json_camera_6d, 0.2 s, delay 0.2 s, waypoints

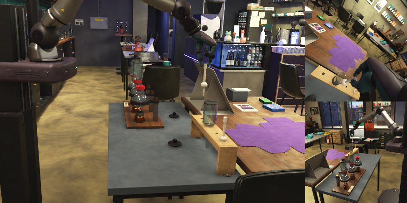R 218 -159 1223, -2 97 25, 99 0 10, 1, tips 16 35 124, 16 58 125, 6 44 65, -10 42 58, -22 41 52. Base. Camera 544, 3 -97 -26
{"arm": {"position": [0.218, -0.159, 1.223], "rotation": [-0.100, -0.252, 0.963, 0.995, -0.003, 0.103], "gripper": 0.001, "thumb": [0.016, 0.035, 0.124], "index": [0.016, 0.058, 0.125], "middle": [0.006, 0.044, 0.065], "ring": [-0.010, 0.042, 0.058], "little": [-0.022, 0.041, 0.052]}, "base": [0.000, 0.000, 0.000]}

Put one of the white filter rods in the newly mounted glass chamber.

{"arm": {"position": [0.159, -0.206, 1.314], "rotation": [-0.269, -0.256, 0.929, 0.963, -0.046, 0.266], "gripper": 0.001, "thumb": [0.015, 0.040, 0.123], "index": [0.016, 0.053, 0.124], "middle": [0.006, 0.044, 0.065], "ring": [-0.011, 0.042, 0.058], "little": [-0.021, 0.041, 0.053]}, "base": [0.000, 0.000, 0.000]}
